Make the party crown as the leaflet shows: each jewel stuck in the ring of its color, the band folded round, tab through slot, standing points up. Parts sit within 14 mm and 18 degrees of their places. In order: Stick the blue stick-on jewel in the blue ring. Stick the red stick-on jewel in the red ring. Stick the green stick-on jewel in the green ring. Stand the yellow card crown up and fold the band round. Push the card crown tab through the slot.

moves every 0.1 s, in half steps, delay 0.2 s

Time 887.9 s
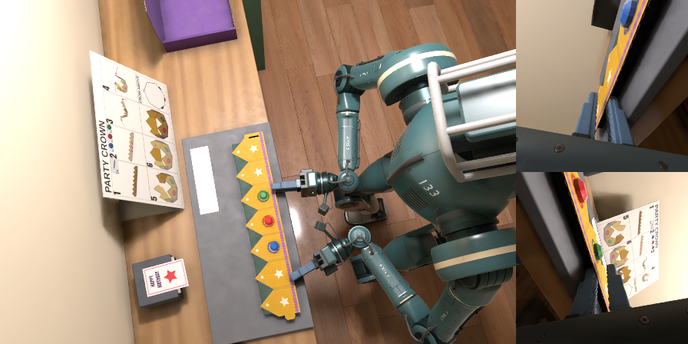C572 R489836343400502494498400500014e549818420 L502836278412503452503600501014e592821244

hold
R500500500500500500486 L502500500500500498486
hold
L500500500500500500500
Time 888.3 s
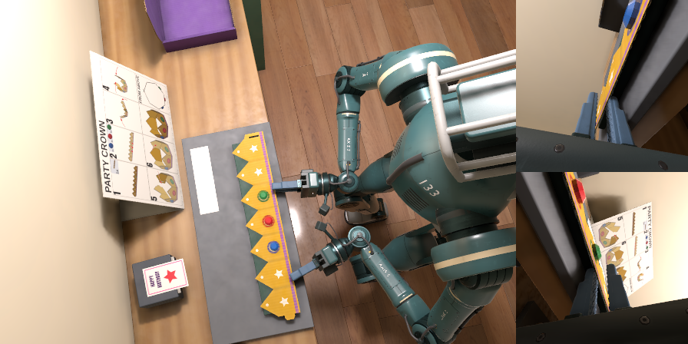C572 R489836343400500494500400500011e549818420 L502836278412500452500600500014e592821244

hold
hold
hold
R502474502492500503500 L504474499505500505500
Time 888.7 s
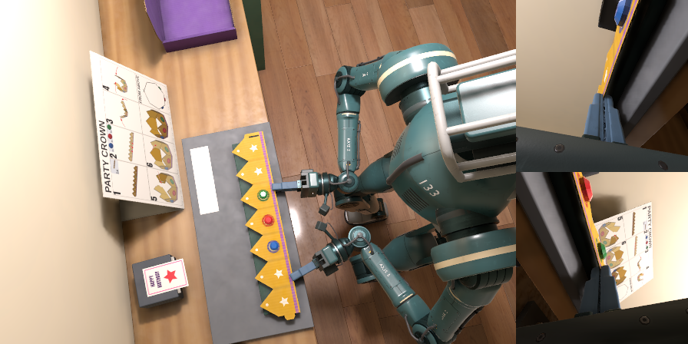C572 R489836343400500494500400500000e549818420 L502836278412500452500600500000e592821244

R504448503485498508500 L506448499512500513500
R504436503478498513500e491490511 L504438501517502520500e498492486
R502440502472496516500 L500440502520504526500e494492487
R498442500470496518500 L498442500522504529500
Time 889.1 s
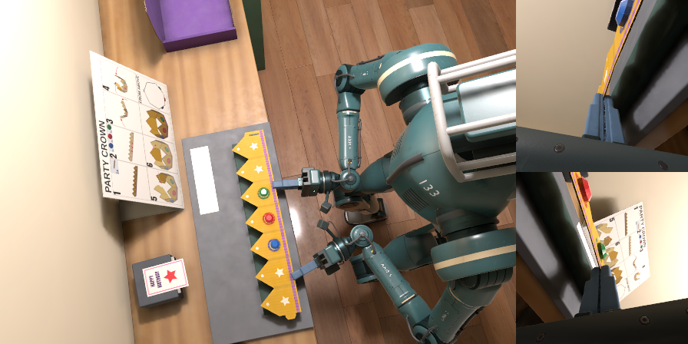C572 R490827344400495494505401510000e549818421 L503827279412497452492599508000e592820243

R498444502468494520500 L498444502522506531500
R498444502468492520500 L496444503522506531500
R494444501469492522500 L494444503522506531500
R494446499469490522500 L490444503520508532500
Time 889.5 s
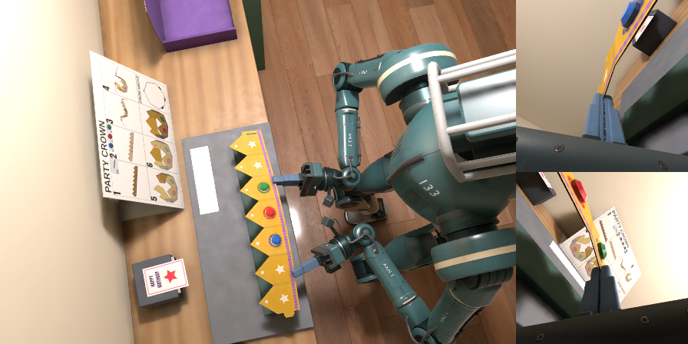C572 R490815343402480493517407532000e547817422 L503816280412486454473593524000e591819242

R492446499469490522500 L491446505520510532500
R492446499471488522500 L489444506521510534500e479494495
R492444499471488524500 L489444506519510534500e475494495
R490444501473488526500 L489442506516510532500
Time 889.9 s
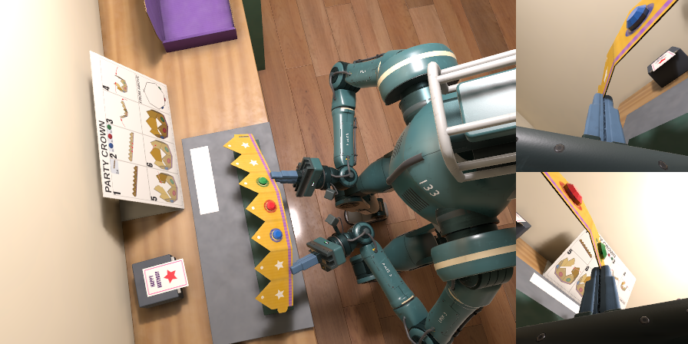C572 R488804343407464493528420553000e545815421 L501804282414473457455580539000e588819242

R488442502475490527500e471488496 L487440506515510534500
R486442500478488529500e467484494 L482440504511510537500
R484442498478488531500e467484492 L480440505509510537500
R484444498480488531500 L483442506509512535500
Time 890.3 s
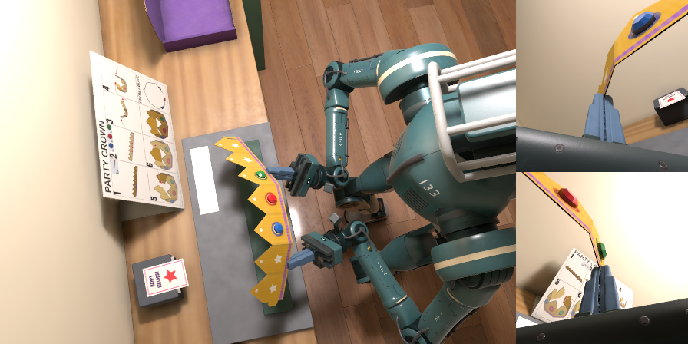C572 R486792342416445494536437568000e539813420 L498792284419456461441563550000e582818242

R486448498482488529500 L483444508508512533500
R490460497487490522500 L487458506505508526500
R494472497490492515500 L491470505504506518500
R497488496495496509500 L494484503503504510500
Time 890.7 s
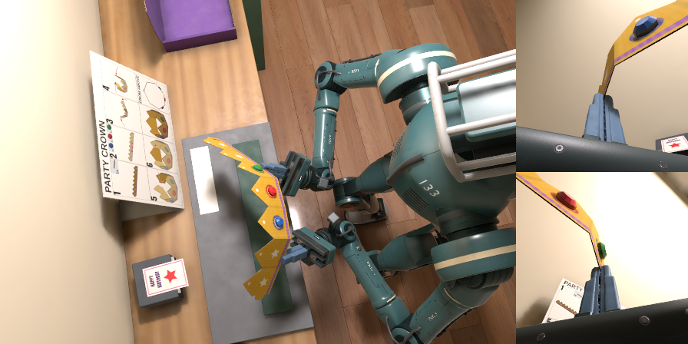C572 R483781342429430496542453578000e533811418 L494781285428440465433547558000e576816242

R500496498
hold
hold
R499498492496494503500 L497498506504504503500
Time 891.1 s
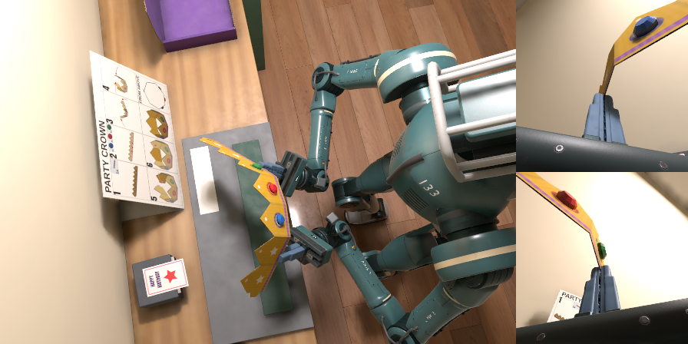C572 R482779341431427497542457580000e532810417 L494779286430438466432543560000e574816242

R500496484491488505500 L492496515509510507500
R499494480491486505500 L489494522509512507500
R499492480493488505500 L489492522507510507500
R502492482493490505500 L490492519507508507500
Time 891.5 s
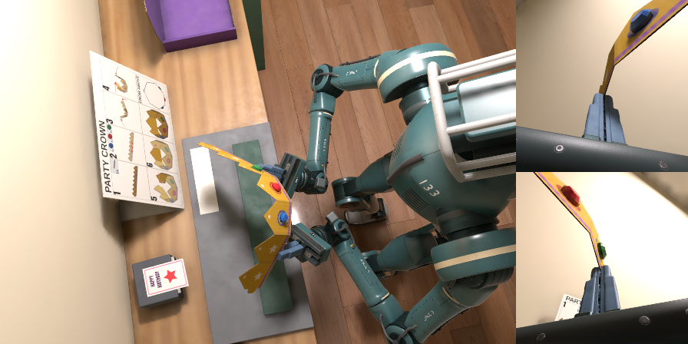C572 R482778339433426496538462584000e531810415 L493779288430436467434538565000e572816244

R500494484495492507500 L492492517505506505500
R500494488497494506500 L496490513503504506500
R501492490497496506500 L497490506503504506500
R495494493495494507500 L499490504505506507500
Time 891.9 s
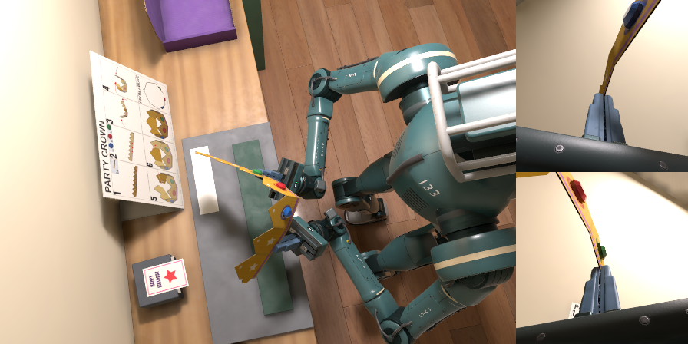C572 R482777336436423496534467588000e530810411 L491777292432434469436533569000e570816246

R489496493493490509500 L501488504505508509500
R483498492491484509500 L505484507508514511500
R480500488489480509500 L509482509510520513500
R476498485487476510500 L511478511512522515500
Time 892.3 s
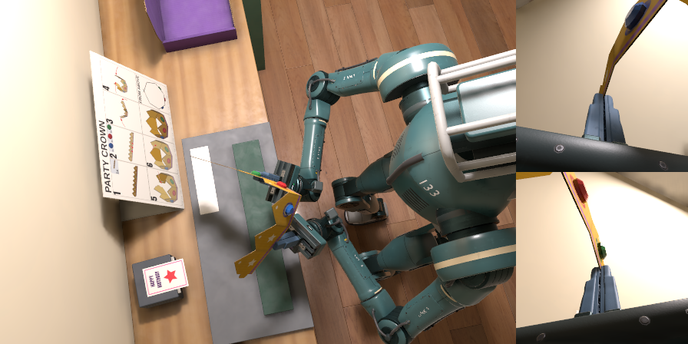C572 R480776334441420496529474592000e527809409 L491775293434430471439526575000e568815246

R473498481485474512500 L512476513510522515500
R473494479486474514500 L512476517508524517500e485488490
R475492477488476514500 L514476518509524519500
R477492481490480513500 L513478519508520517500
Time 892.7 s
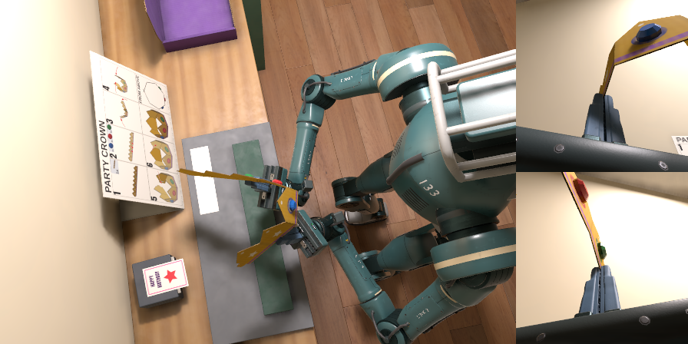C572 R474775330448415495514486598000e523807404 L494770296438425477451515586000e567813244

R484492484491484511500 L510484515506516513500
R491492491495490511500 L505488507502510512500
R498492500499496508500 L498492498499504508500
R509488509499500510500 L485496490499500510500
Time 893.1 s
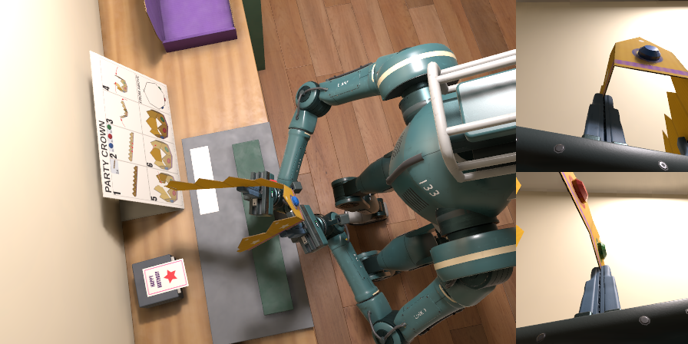C572 R470773327456410496503493600000e520805398 L496767299443420482461507592000e564812244

R520482517500500512500 L471500482500498512500
R527478521500500514500 L461500477500498512500
R533476522498502514500 L454500476498498514500
R538476515498502514500 L447496481498498514500
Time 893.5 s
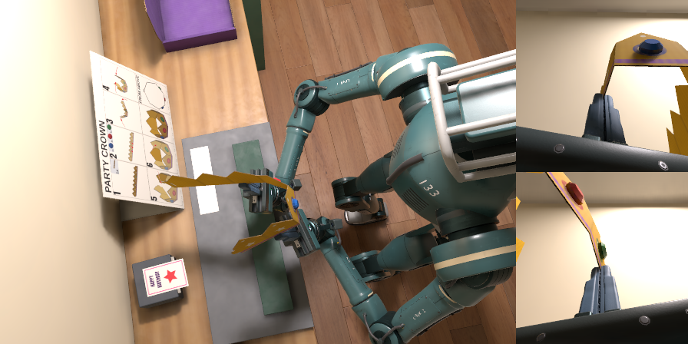C572 R474769330463407496503494600000e519804401 L491767296450415483460506591000e561810243

R539478509498500514500 L446496487498500514500
R541480503498498514500 L447494497498502514500
R536484497498498514500 L450492501498502514500
R526490495498500512500 L462492503500500512500
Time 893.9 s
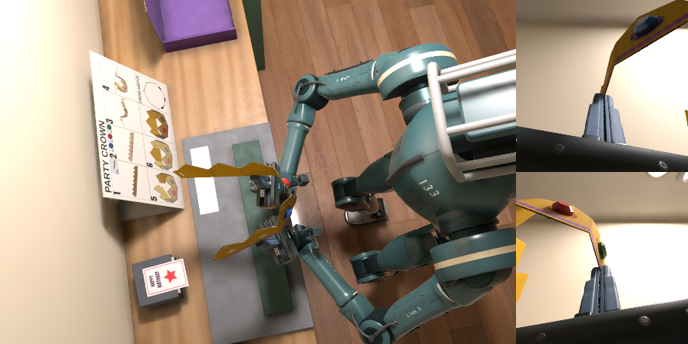C572 R482764332473404498504497600000e519803404 L480766293459410485459504591000e554806247

R514494496499502508500e491492493 L478492501499498508500
R502496502499504506500 L494494497499494506500
R489496508501510506500 L507492491499490506500
R478496513501520506500 L520492485499480506500
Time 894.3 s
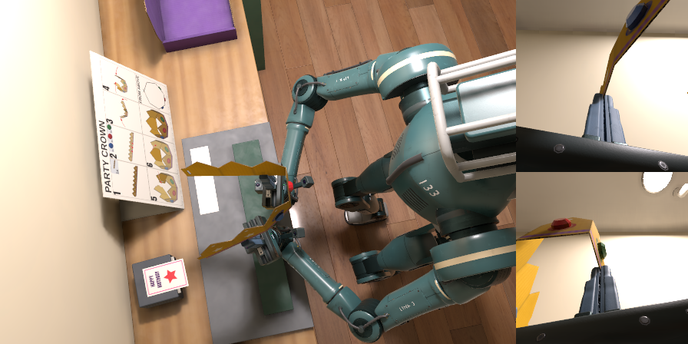C572 R485762332480402500505499600000e517802402 L474764293465407486458502591000e549804251

R468498518501528506500 L532490480499472506500
R466498519501534506500 L538492481499466506500
R468498516501534506500 L538492485499466506500
R475498511499526506500 L529494490501474504500
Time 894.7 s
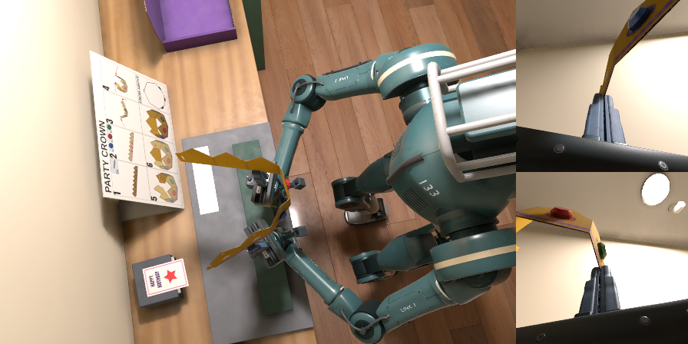C572 R479762335485401503524499597000e516801401 L480762290473405482442501582000e550805250

R481498509499516504500 L519496493501482504500
R490500503500508502500 L509498495
hold
hold
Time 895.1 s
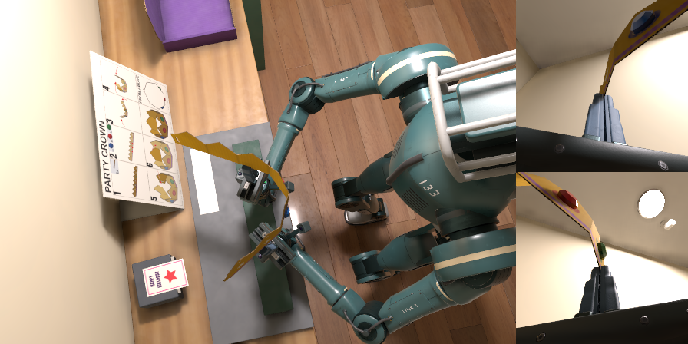C572 R475761337488401505537500593000e516800400 L485762288479405480431500573000e552806249

hold
R500502500500500500526
hold
hold
hold
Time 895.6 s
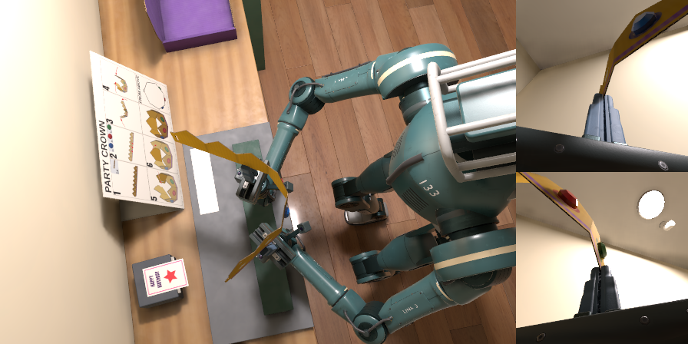C572 R475761337488401505537500593010e516800399 L485762288478405479431500573000e552806249

hold
hold
R485498506499500496500
R456498516496500486500
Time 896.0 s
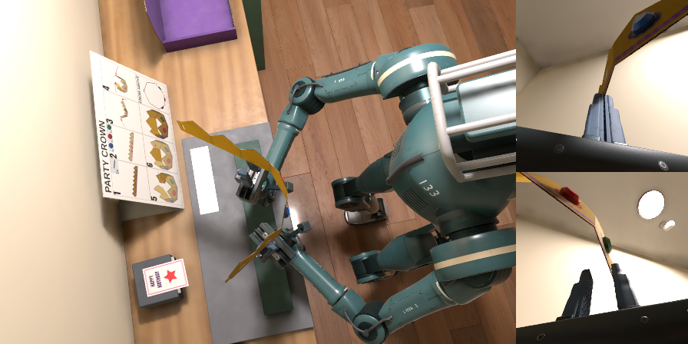C572 R475761337488401505537500593027e516800399 L485762288478405479431500573000e552806249

R435500525493500481500
R427502528491500477500
R443500524491500481500
R471500512
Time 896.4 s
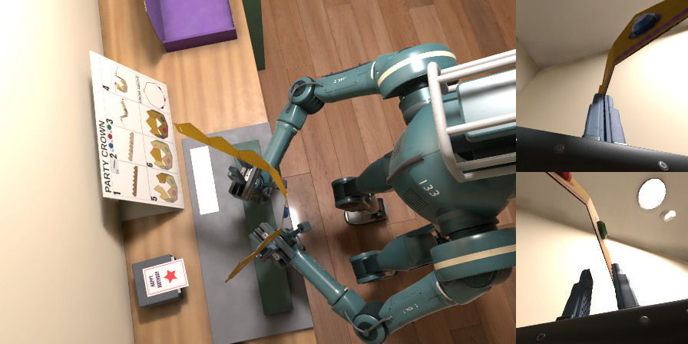C572 R466761341479403508537500593027e515800399 L485762288478405479431500573000e552806249

hold
hold
R502500500500500500492
hold
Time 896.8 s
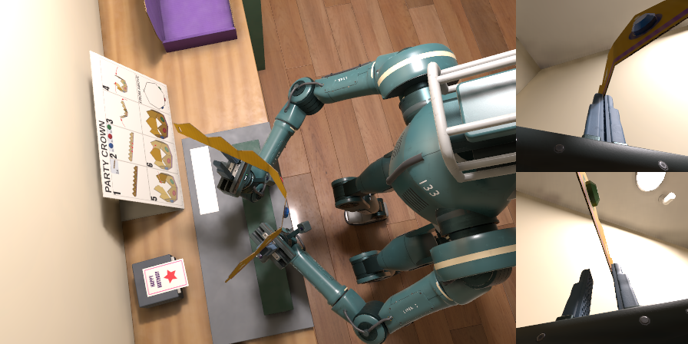C572 R460761343473404511537500593027e515800399 L485762288478405479431500573000e552806249

hold
hold
R500500500500500500482
hold
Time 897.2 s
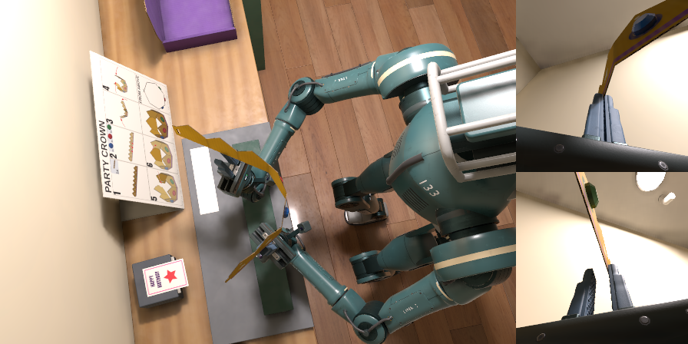C572 R460761343473404511537500593019e515800399 L485762288478405479431500573000e552806249

hold
hold
R512500500500492500500 L498500500500508500500
R536500499500478500500 L494500499500522500500
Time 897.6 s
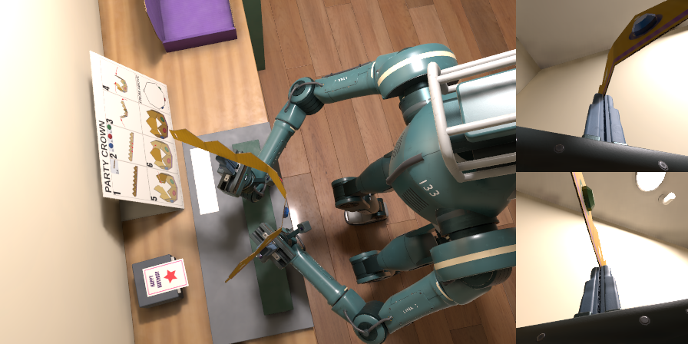C572 R460761343473404511537500593000e515800399 L485762288478405479431500573000e552806249

R556500499500468500500 L490500499500532500500
R562498498500464500500 L488500498500536500500
R560500498500462500500 L484500500500536502500
R554500497500462500500 L481498507500536502500
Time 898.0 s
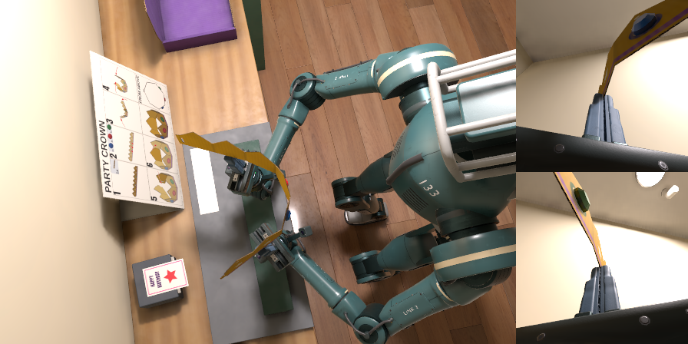C572 R468761343471404506522500598000e518801407 L483762288475405483444500583000e552805247

R546500494500464500500 L474500514500538500500
R539500493500464500500 L466500519500538500500
R535500493500464500500 L463500523500534502500
R531500494500466500500 L463500525498532502500
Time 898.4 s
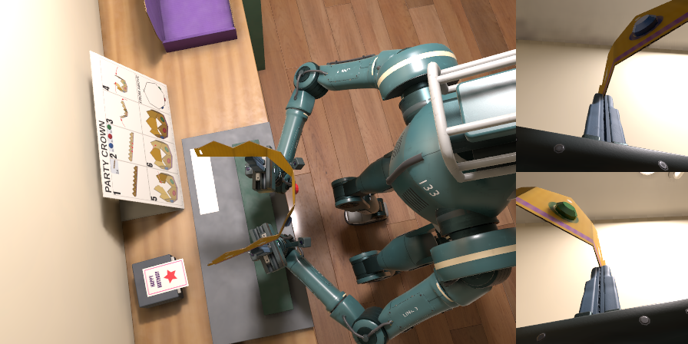C572 R479761342470405499495500600000e520800413 L478762289471405490469499595000e549802246

R524498495500476502500 L472498518498526500500
R516498496500486502500 L483498510500516500500
R504500499500498500500 L496502503500502498500
R489500506500510500500 L512502496500488498500
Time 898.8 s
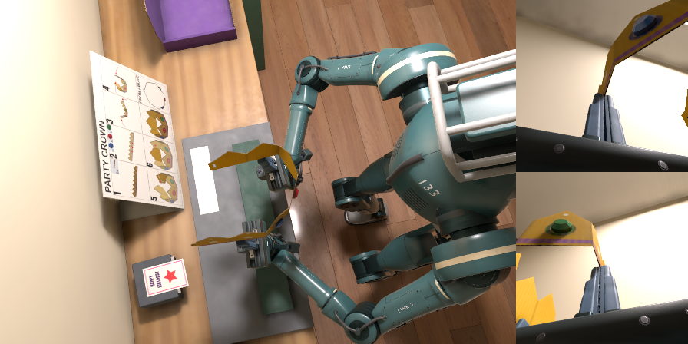C572 R485761340471405492474500597000e520799416 L472761293471404496489499599000e545799249

R477500509500522500500 L525500489500478498500e512504486
R469500512498530500500 L532500486500470500500
R467500512498534500500 L536500483500464500500
R467500512500534500500e492500485 L536500485502464500500
